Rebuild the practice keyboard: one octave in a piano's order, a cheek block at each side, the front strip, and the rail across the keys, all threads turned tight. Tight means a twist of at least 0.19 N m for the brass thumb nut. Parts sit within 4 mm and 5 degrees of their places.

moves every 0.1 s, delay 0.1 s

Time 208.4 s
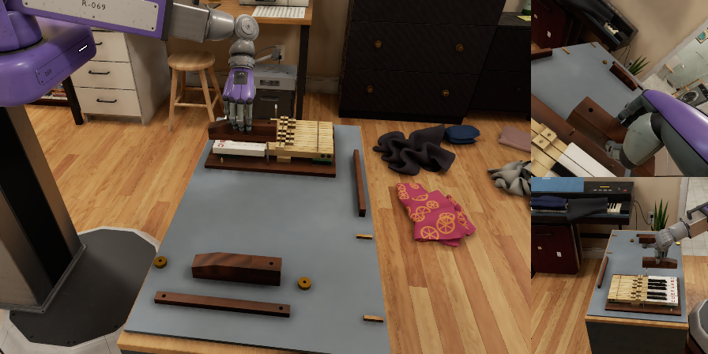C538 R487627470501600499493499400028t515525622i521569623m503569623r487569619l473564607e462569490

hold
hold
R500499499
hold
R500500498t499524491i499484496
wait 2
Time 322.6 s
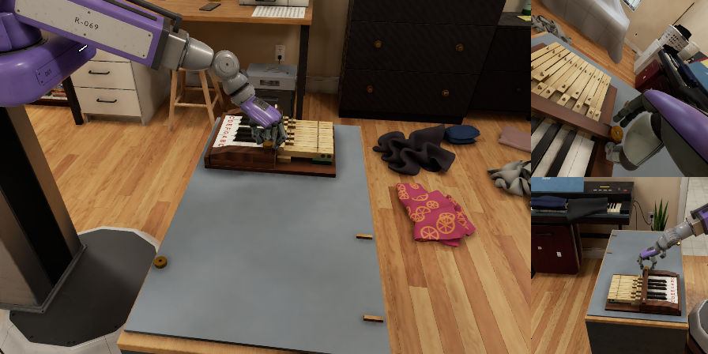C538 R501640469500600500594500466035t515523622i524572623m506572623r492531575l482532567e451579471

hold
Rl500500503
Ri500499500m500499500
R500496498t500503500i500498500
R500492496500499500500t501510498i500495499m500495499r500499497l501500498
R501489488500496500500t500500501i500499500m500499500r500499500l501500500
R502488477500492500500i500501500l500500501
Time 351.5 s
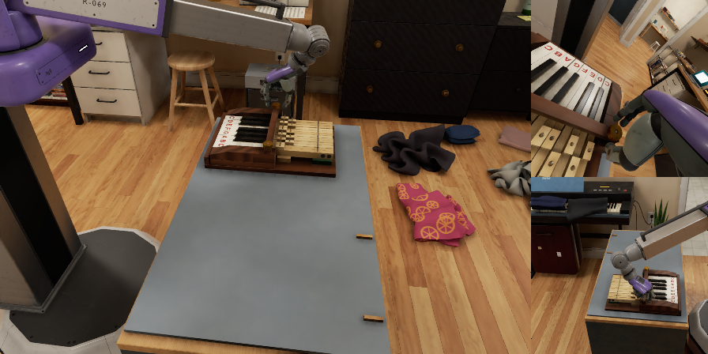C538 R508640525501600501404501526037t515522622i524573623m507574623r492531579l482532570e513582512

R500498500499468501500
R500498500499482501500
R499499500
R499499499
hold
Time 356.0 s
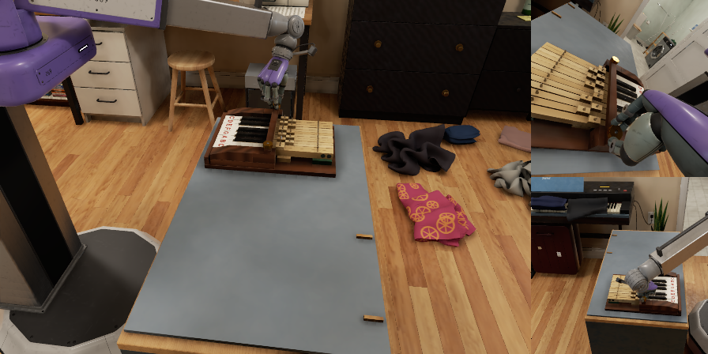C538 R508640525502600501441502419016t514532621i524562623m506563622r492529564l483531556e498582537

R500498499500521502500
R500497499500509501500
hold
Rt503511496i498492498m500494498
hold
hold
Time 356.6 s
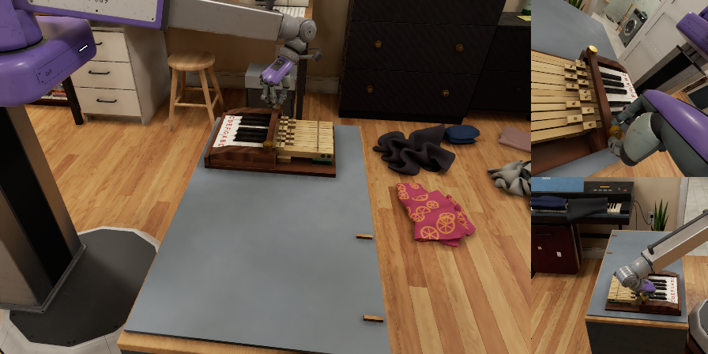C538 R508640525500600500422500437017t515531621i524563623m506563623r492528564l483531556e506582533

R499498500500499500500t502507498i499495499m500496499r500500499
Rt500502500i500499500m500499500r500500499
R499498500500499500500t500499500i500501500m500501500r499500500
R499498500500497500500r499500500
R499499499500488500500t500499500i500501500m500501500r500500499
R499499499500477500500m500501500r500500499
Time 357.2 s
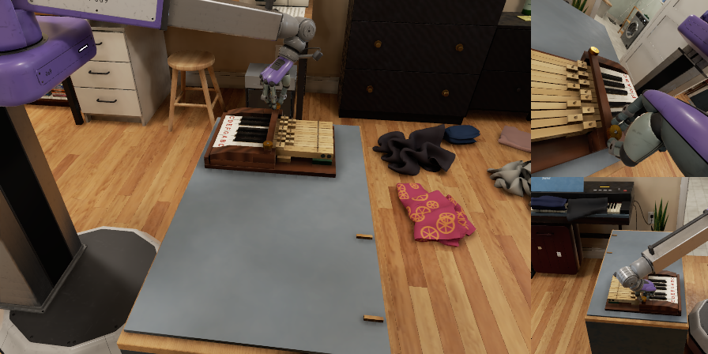C538 R508640525500600500425500433020t515530622i524565623m506565623r492528565l483531556e505582534

R499499500500464500500t500496500i500503500m500504500
R499499499500453499500t500492500i500508500m500509499r500500503l500500506
R499499499500448499500t500493500m500507500r500502506l500500505
R499499499500447499500t500496500r500502508l500501509
R499499500499446499500r500501505l500500505
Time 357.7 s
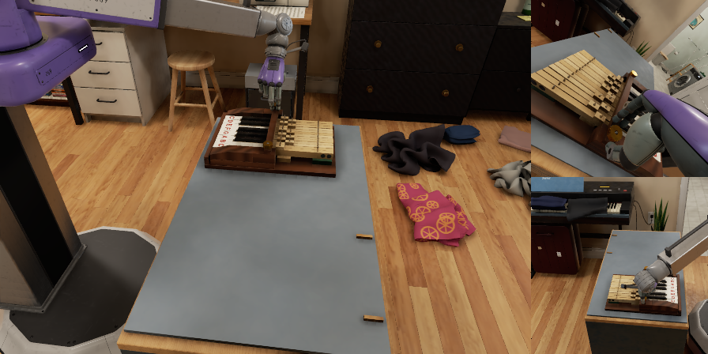C538 R508640525500600501491501400035t515522622i524572623m506573623r492529569l483531561e490582539

R499499499499447499500l500500506
R499498499500446499500r499501503l500500505
R499499499501447499500r499501503
R499499499501447499500r499501503
R499499499500446499500l500501502
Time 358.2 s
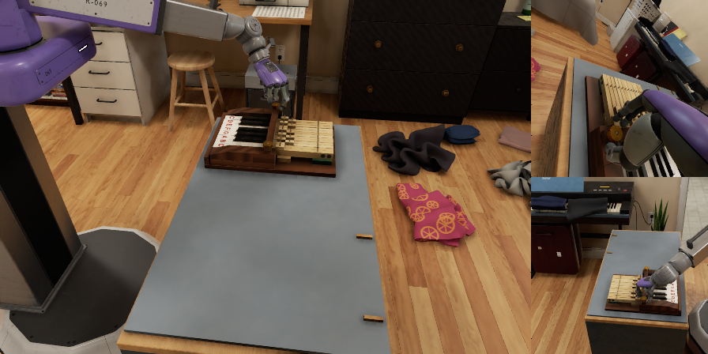C538 R508640525499600500577501436036t514522622i524573623m506573623r491531577l482531568e467581528

R498499499501446499500
R498500499501448499500
R499499498501452499500l500501501
R500498498501456499500
R501498498501458500500
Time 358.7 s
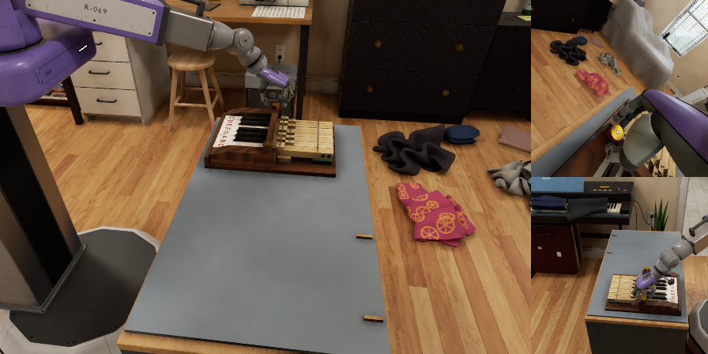C538 R508640525499600499597501523036t514522622i524573623m506573623r491531578l482532570e460580507

R501499498501458500500
R501499499502457500500
R500499499502453500500
R500498499502449500500
R501498500501447500500
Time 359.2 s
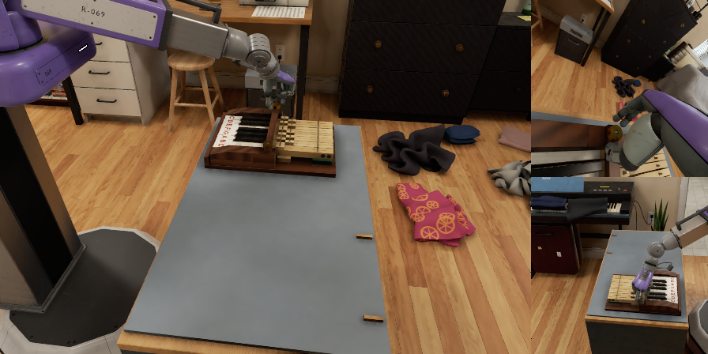C538 R508640525500600499551501586036t515522622i524573623m506573623r491531578l481532570e472581493

R501499500501446501500
R500499499501446501500
R500498499501447501500
R500499499500446501500
R500499499500447501500
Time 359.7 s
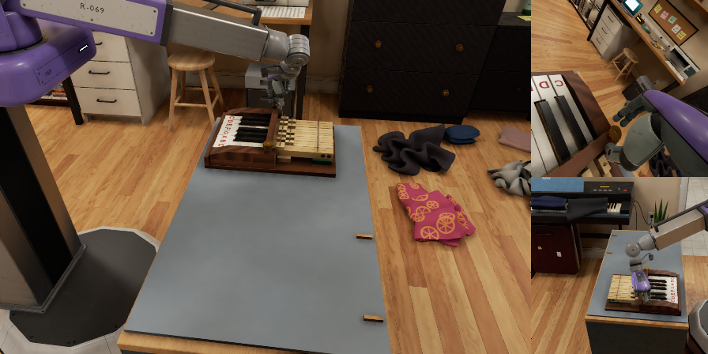C538 R508640525502600500458500591036t515522622i524573623m506573623r491531578l481532570e497581493

R500498500499447501500
R500498500499446501500
R499499500499446501500
R499499499499448501500
R499498499499456501500
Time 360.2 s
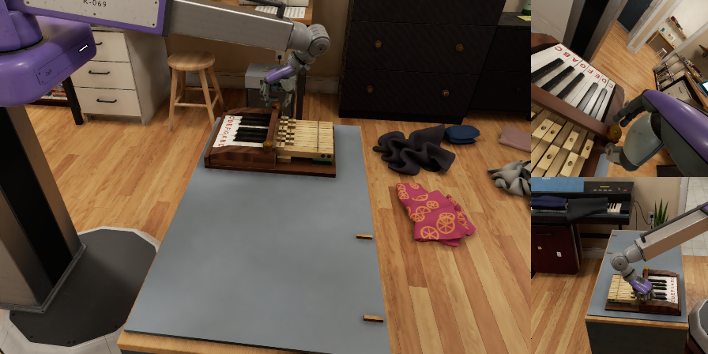C538 R508640525501600501401501517036t515522622i524573623m506573623r491531578l481532570e513582512

R500498500499468501500
R500499500499482501500
R499499500499493500500
hold
hold
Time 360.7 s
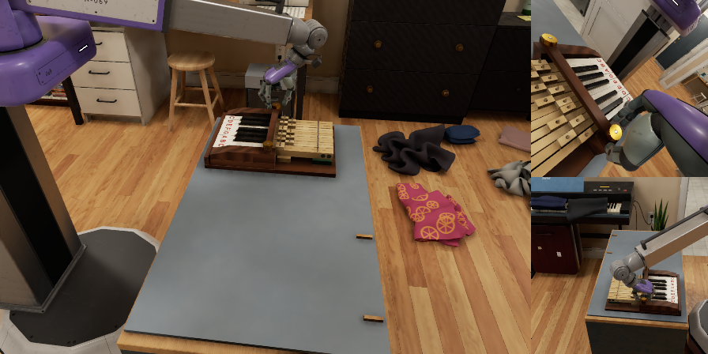C538 R508640525500600500403500477036t515522622i524573623m506573623r491531578l481532570e512582524

R500499499500501500500t500501500i500496500m500498500
R500499499500502500500t500505500i500493500m500494500
R499499499500502500500t500508501i500490500m500491500
R499499499500502500500t500510500m500490499
R499499499500503500500t500510500i500494499m500494500
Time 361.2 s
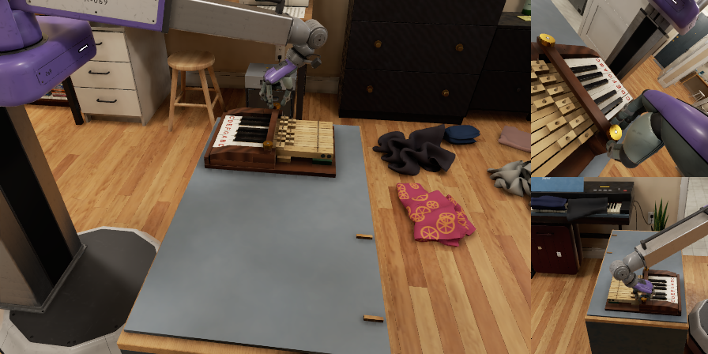C538 R508640525500600500402500479023t515527622i524565623m506566623r491531578l481532570e512582524

R499499499500504500500t501500500i499499500
R499499499501512500500t501506497i499496499m500497498r500500499l501500500
R500499499501523500500t502512495i498493499m500494497r501499496l502499497
R500499499500536500500t502517494i499491498m499492496l502499496
R499498500500547500500r500499496
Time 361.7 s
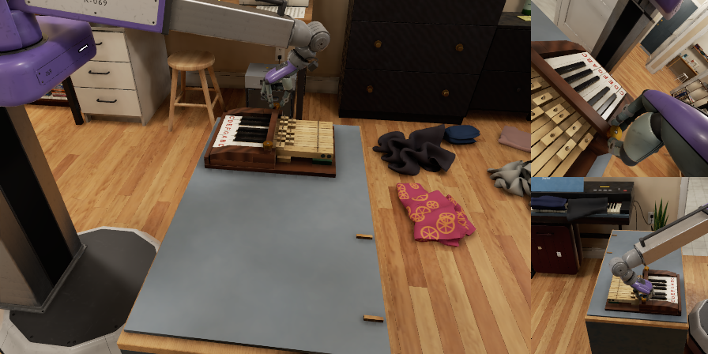C538 R508640525500600500400500504017t515531621i524563623m507564623r491531576l482531568e513583519

R499498500501552500500i498490498m499491497r500499496l502499496
R499498499501553500500m500492497r500499496l501500496
R499498499501553500500r500499496l501499496
R499499500501553499500r500499496l501500496
R499498499500553499500r500499496
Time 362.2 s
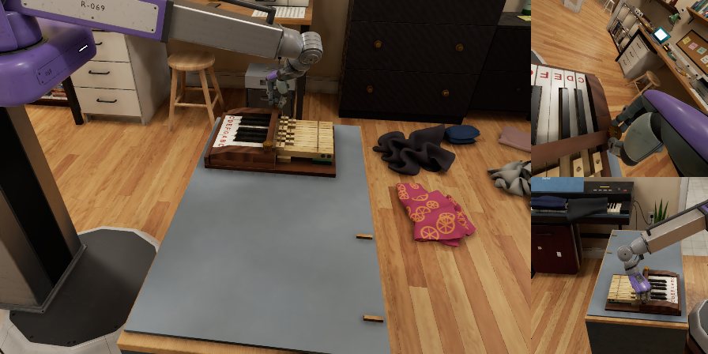C538 R508640525500600500445500583016t514531622i524562623m506562622r492529571l484530562e506582499

R499498499500553500500m500494498r500499496l500500498
R499499499501553500500t503516494i498492498r500499496l500500498
R499498499501552499500
R499498500500553499500r500500497l500501499
R499499500500552499500
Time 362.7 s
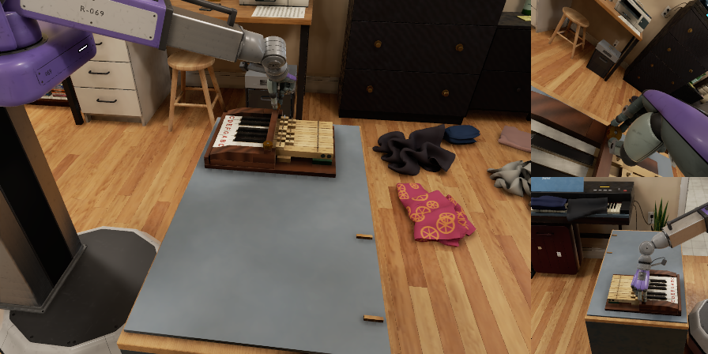C538 R508640525499600500537500593016t514531622i524561623m506562622r492528566l483530558e482581490

R499499499500548499500
R499498499499543499500r500501497l501500500
R499498500499541500500
R499499500499540500500
R499499500499540499500
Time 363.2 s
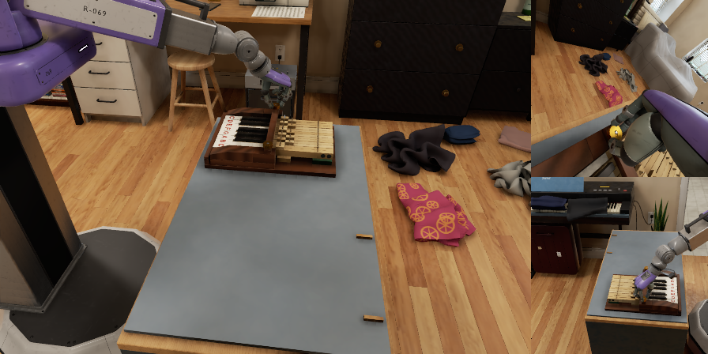C538 R508640525499600501594501535016t513531621i524561623m506562623r492529564l483531556e464580500

R499498500499545499500
R500498500499550500500
R500498500498552500500t506515495m500492497
R500498500498553500500
R500498500498553500500
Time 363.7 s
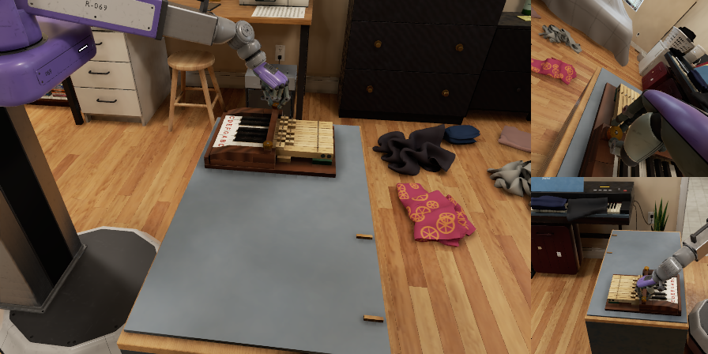C538 R508640525500600502588501453016t513531621i524562623m506563623r492529564l483531556e461581518

R500498500499554501500
R500498500499554501500
R500498500499553501500
R500498500499552502500
R500498500499554502500
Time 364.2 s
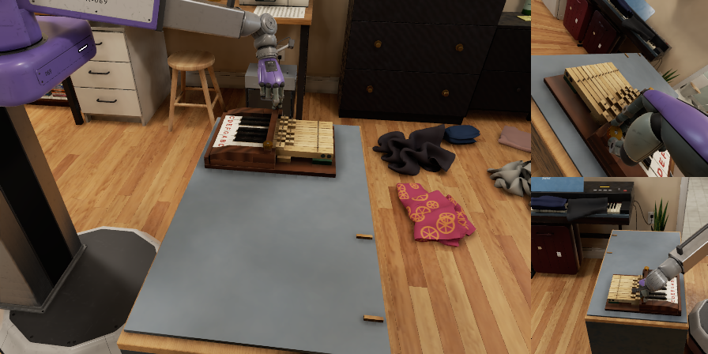C538 R508640525501600502511501401016t514531621i524562623m506562623r492529564l483531556e478582536

R500498500499553502500
R500498500500552502500
R500498500500545501500
R500497500500534501500
R500497500500520501500
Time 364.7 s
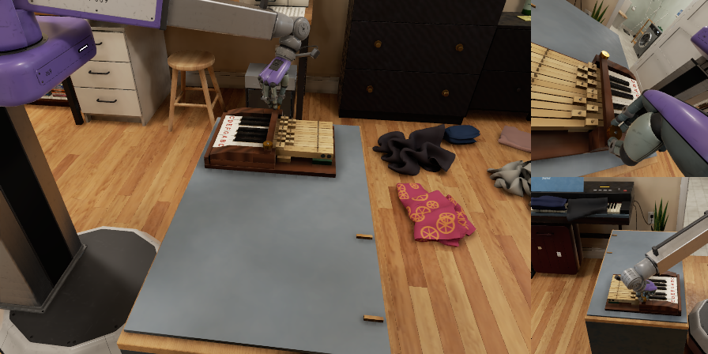C538 R508640525501600500430501428016t515531621i524562623m506562623r492529564l483531556e502582536

hold
R500498500500501501500
hold
Rt502513496i499492498m500494498
Rt501505498i499497499m500498499r500500499
R500498500500499500500t501500500i500501500m500501500r500501500
R500498500500498500500t500499500r499500500
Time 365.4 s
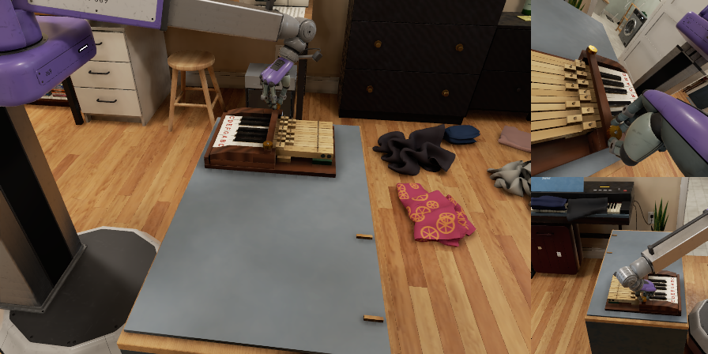C538 R508640525500600500422500437016t514531622i524562623m505562623r492529564l483531556e506583533

R500498499500498500500i500501500r500500499
R499499499500491500500t500499500m500500499r500500499
R499499499500481500500t500498500i499502500m500502500
R499499499500468500500t500494500i499509500m500506500r500500503l500500502
R499499499500457500500t500492500i499510499m501510500r499500503l499500508
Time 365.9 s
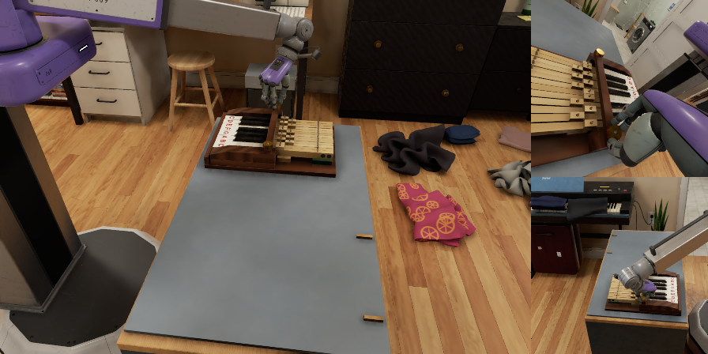C538 R508640525500600500432501426021t514529622i524565623m505565623r493529565l483531557e503582536

R499499500500451500500t501494500i500506500m501507500r499501509l499500506
R499498499499450499500t501498500l500500506
R499499499500449499500r499501506l500501507
R499499499500449499500r500501505l500502507
R499499500500449499500r500501503l500501502
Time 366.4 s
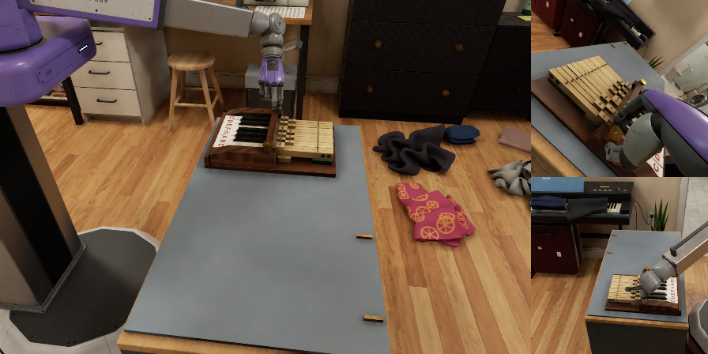C538 R509640525500600501510501400036t515522622i524573623m506574623r492530574l482531565e482582538

R499498499500449499500l500501502
R499499499500449499500l500501502
R498499499500449499500
R498499499501449499500
R499499499501450499500l500500501
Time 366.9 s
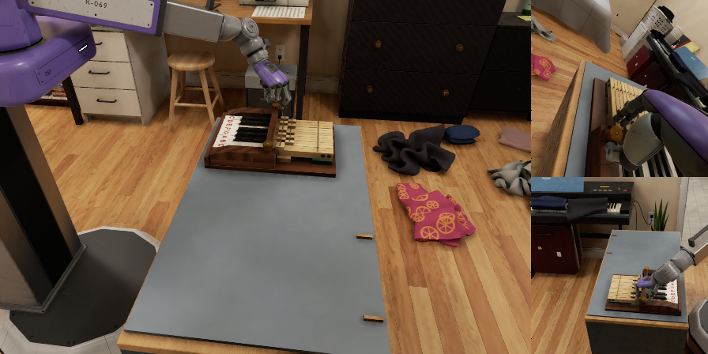C538 R508640525499600500585501448036t515522622i524573623m506574623r492531578l482532570e463581523

R499499498501452499500
R499499498501455499500
R500499498501460499500
R501499498501467499500
R501498499501478499500
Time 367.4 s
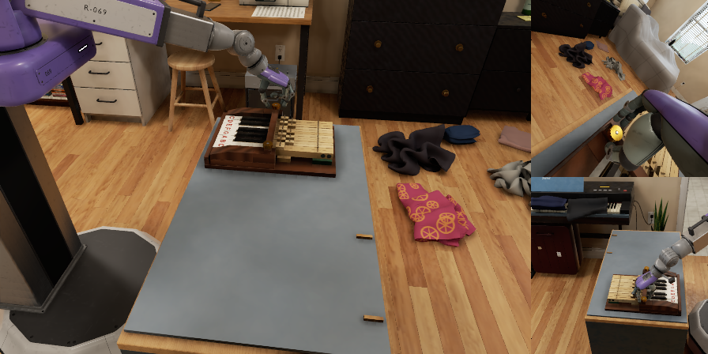C538 R508640525500600499596500529036t515522622i524573623m506574623r492531578l482532570e461580503

R500498499501490500500
hold
hold
hold
hold
R499501499t500501500i500496500m500498500
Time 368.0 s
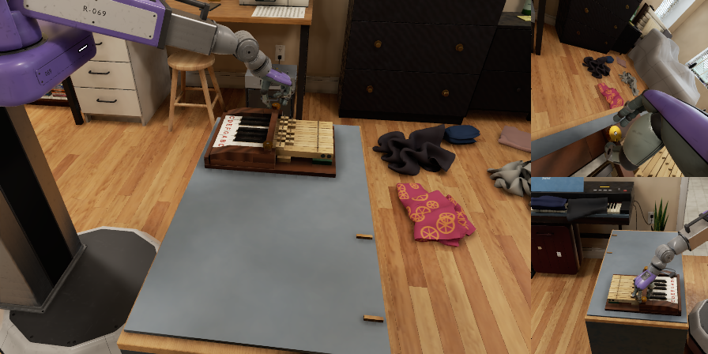C538 R508640525500600500588500547036t515522622i524573623m506574623r492531578l482532570e464580499

R498501499t500504500i500492500m500495500
R498501499500501500500t500504500i500492500
Rt500504500i500492499m500495500
Rt500504500i500492499m500495500
R500499499500501500500i500498500m500495500
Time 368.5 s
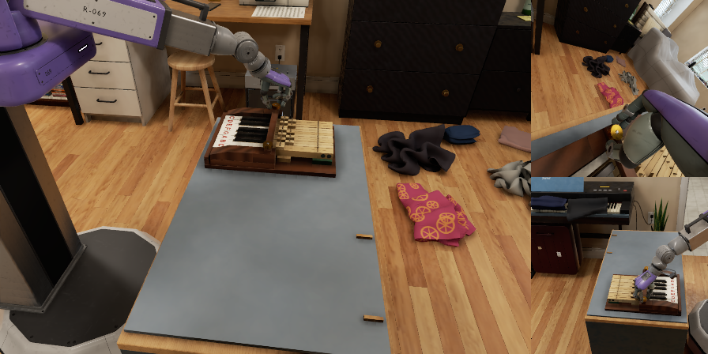C538 R508640525500600500589500546025t515526622i524565623m506568623r492531578l482532570e463581499

Rt500504500m500495500
Rt500504500m500495500
R499499499500501500500t500501500m500500499
Rt501511496i499492498m500494497r500500498l501500499
Rt502522491i498486496m499487494r500499496l501499496
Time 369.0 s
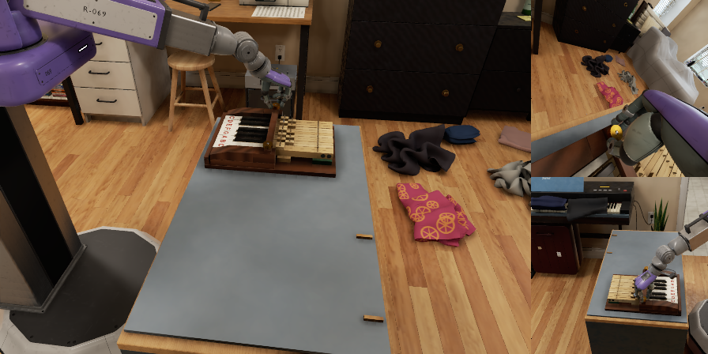C538 R508640525500600500589500545019t515530622i524564623m506564624r492531578l482532570e463581499

Rt503530485i497481494m499482492l502499496
R499498499501501500500t504529486r500499496l502499496
R499498499501502500500r500499496l502500496
R499498500500508500500r500499496l501499496
R499499500500514500500r500499496l501499496
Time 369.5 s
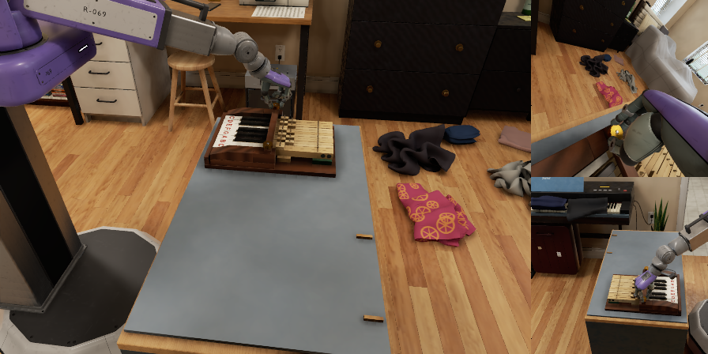C538 R508640525500600501590500543015t515532621i525562623m507563622r492530573l484531564e463581499

R500499499500518500500r500499496l500499496
R499498499500518500500r500499496
R499498499500518500500r500499496
R500499499500518500500t506528486r500500496l500501499
R499499499500518500500
